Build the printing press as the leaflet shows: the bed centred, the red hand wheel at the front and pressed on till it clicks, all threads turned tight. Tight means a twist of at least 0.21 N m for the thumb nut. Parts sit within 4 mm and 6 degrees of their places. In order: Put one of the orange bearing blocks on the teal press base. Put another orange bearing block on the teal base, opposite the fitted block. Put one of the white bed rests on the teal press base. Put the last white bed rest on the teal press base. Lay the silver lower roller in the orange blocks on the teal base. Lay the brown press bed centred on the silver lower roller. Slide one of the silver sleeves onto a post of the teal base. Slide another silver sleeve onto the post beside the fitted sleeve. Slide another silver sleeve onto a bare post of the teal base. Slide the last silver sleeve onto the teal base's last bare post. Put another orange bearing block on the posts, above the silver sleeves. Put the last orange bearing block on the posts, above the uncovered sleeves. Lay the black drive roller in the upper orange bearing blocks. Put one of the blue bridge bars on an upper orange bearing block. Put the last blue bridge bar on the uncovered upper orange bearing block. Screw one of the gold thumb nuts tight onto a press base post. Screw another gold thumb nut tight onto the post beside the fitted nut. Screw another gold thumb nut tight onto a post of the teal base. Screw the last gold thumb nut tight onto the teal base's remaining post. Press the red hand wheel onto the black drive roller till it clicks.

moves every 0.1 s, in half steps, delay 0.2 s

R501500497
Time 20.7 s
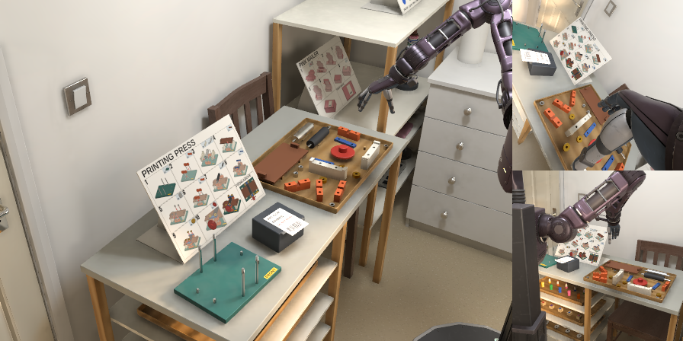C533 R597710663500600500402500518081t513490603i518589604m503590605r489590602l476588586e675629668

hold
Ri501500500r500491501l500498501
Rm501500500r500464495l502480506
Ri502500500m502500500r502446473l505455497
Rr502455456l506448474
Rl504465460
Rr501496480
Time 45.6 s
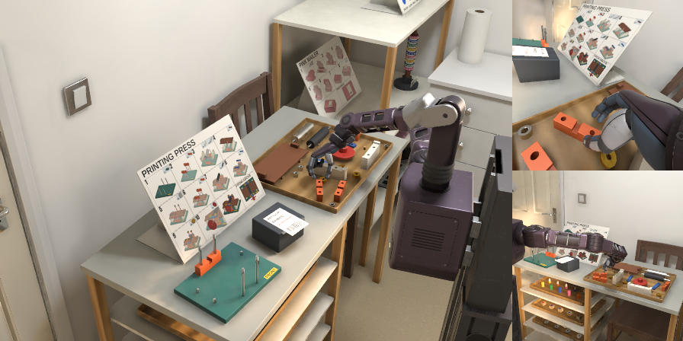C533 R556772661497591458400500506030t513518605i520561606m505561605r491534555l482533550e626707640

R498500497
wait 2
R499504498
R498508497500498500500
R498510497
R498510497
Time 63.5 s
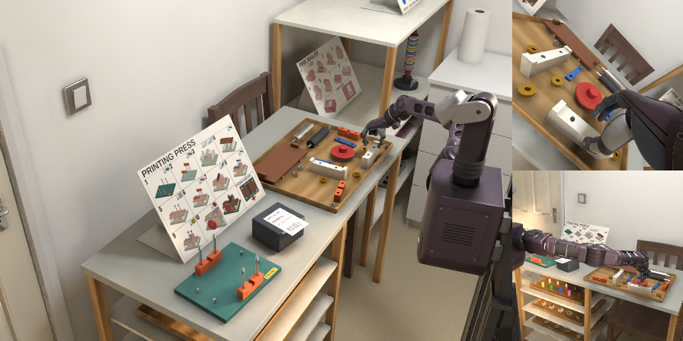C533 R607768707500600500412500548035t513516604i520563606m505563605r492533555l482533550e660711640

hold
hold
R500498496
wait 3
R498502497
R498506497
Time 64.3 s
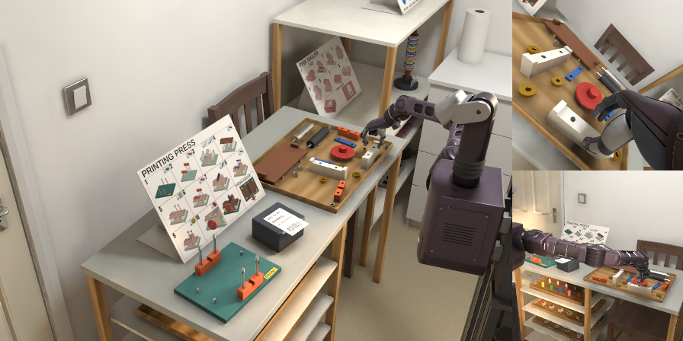C533 R607768707500600500412500548035t513516604i520563606m505563605r492533555l482533550e660711640

R497508495
R497510495
R498518497
R499528498
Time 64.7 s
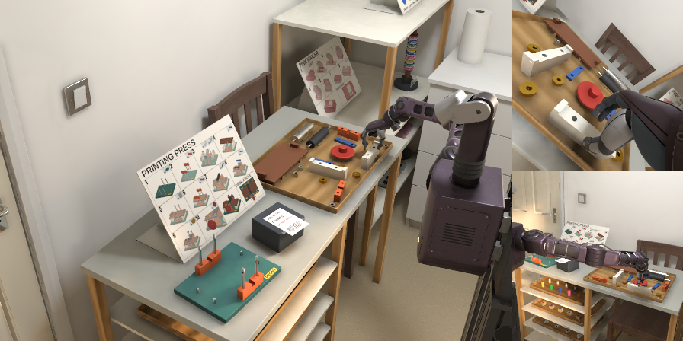C533 R607769707500600500412500548035t513516604i520563606m505563605r492533555l482533550e660711640

R499528498
R498522497t500505500i500494500m500495500
R499514498
R498508497t500505500i500494500
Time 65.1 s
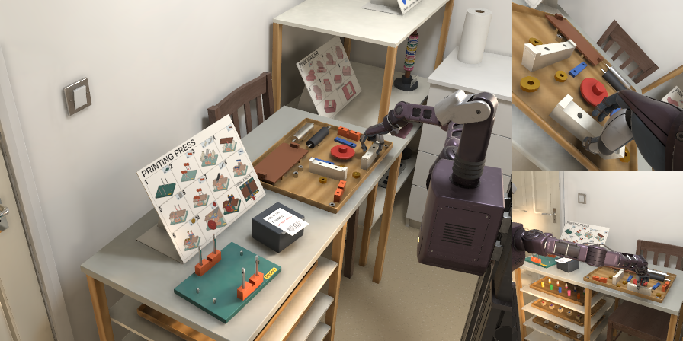C533 R607774707500600500412500548035t513516604i520563606m505563605r492533555l482533550e658711641

Rt500504500i500495500m500495500
R500500496t500504500i500496500m500495500
Rt500504500
Rt500504499i499496499m500499499
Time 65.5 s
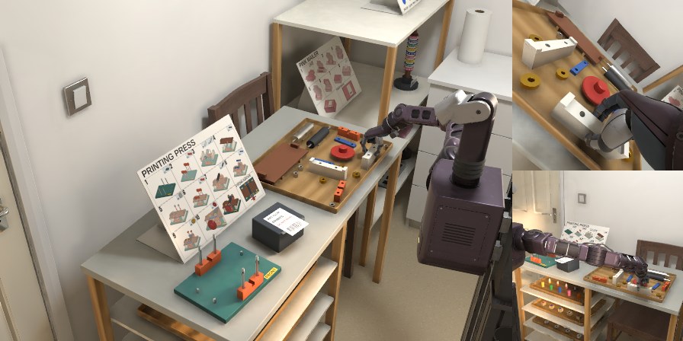C533 R607776707500600500412500548023t513521604i520556606m505557605r492533555l482533550e657711641

Rt501513497i499493498m500496498r500501498l500500498
Rt502520493i498489496m499492496r500500497
Rt502521492i498489496m499491496
Rt502522492i498487496m499490496r500500498l501500498
Rr500500498
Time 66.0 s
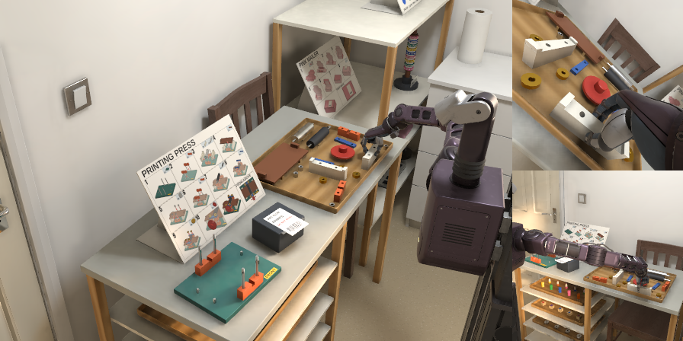C533 R607776707500600500412500548019t513523604i520554606m505555605r492534554l482533549e657711641

R498490497r500500498l501500498
R497476495r500500498l500500498
R485454483499498498500
R472432466499492498500t502521493i499488496m500491497r500500498l500500498
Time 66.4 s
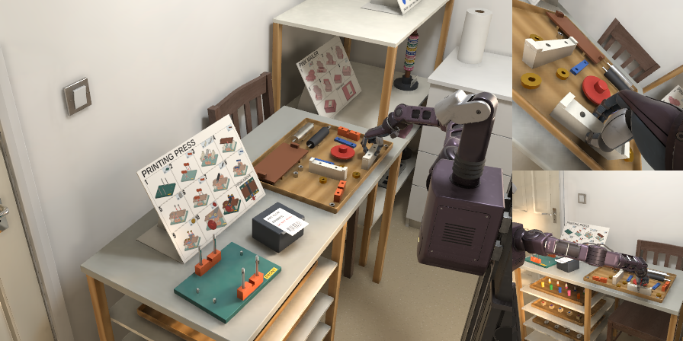C533 R607776707500600500412500548019t512523604i520554606m505555604r492534551l483533547e657711641

R454426446500488500500t502520493r499500498
R441438428500482500500
R429458417500480500500t503518494i498490497m500492497r500501499l500501499
R423472411500478500500t503517495r500501499
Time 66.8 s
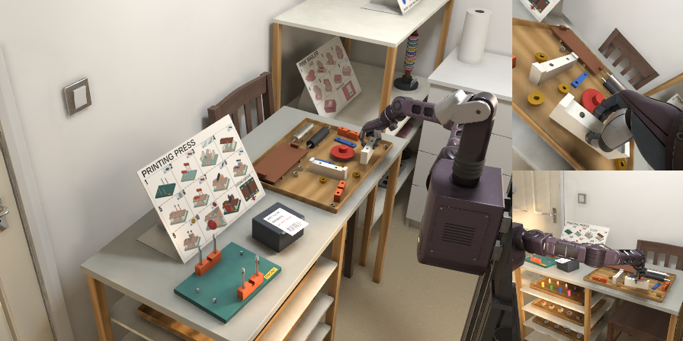C533 R602765701500600500410500545019t512523604i521554606m505555605r492533549l482533545e662710639

R422478409500478500500t503516495i498491497l500501499
R421478408500478500500m499493497r500501499
R422478409498478501500m499493498l500501499
R422480409498478501500r500501499
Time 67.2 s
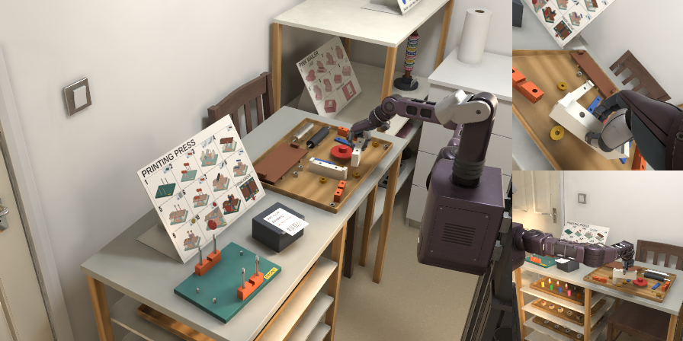C533 R589759685501600500405500532019t513523604i520554606m506555605r492534548l482534544e664709638

R422480409498476501500t502517495i498490497m500492497r499501500
R422480409500478500500
R422478409500478500500
R422480409500478500500
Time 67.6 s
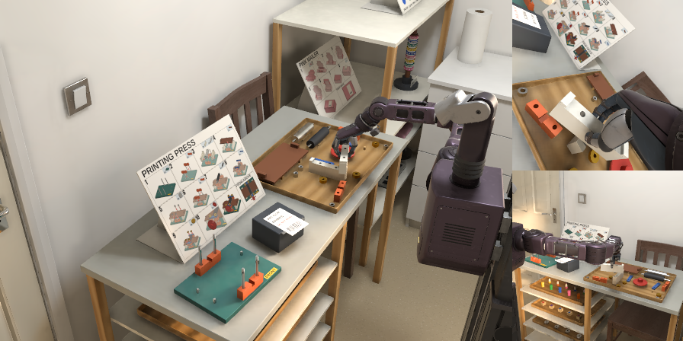C533 R574755668500600500402500518019t513523604i520554606m505555605r492535547l482535543e659707641

R422480409498478501500
R424484413498480501500
R433488419498482501500
R443494432500486500500
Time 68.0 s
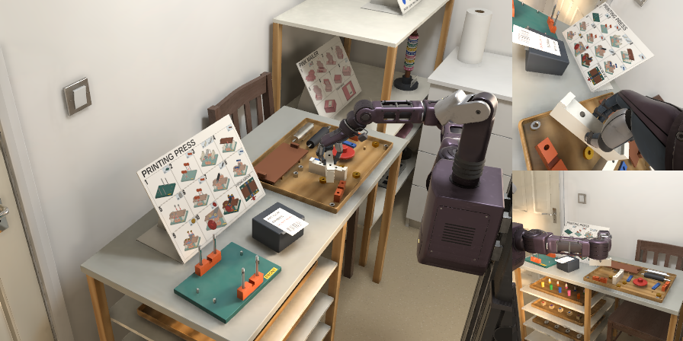C533 R560752651501600501400501503019t513523604i519554606m505555605r491536547l482535543e649705644

R458498448500490500500
R472502466
R485502479
hold
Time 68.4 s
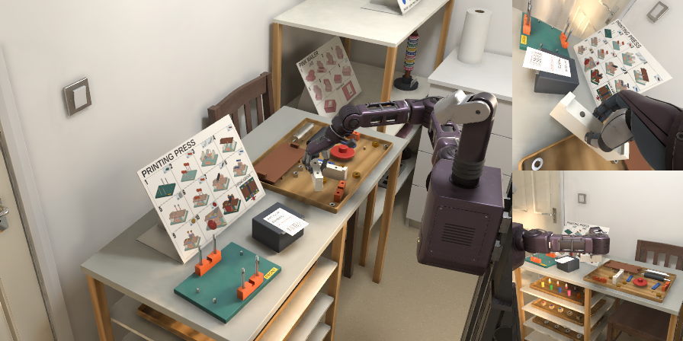C533 R549750638501600500400501493019t513523604i519554606m505555605r491536547l482535543e638704646

Rt501517495i499490497
hold
hold
hold
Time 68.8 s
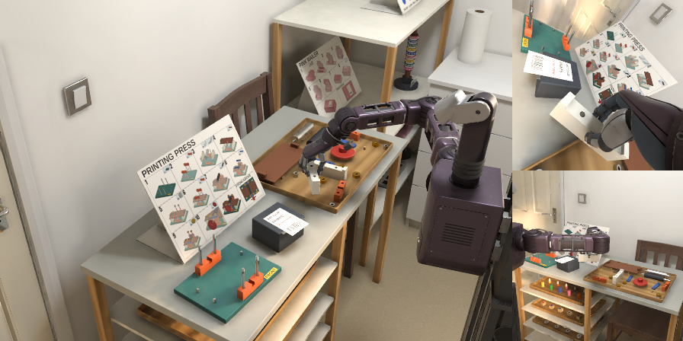C533 R547751635500600500400500493019t513523604i519554606m505555605r491536547l482535543e636704646

hold
R500498500
hold
hold
hold
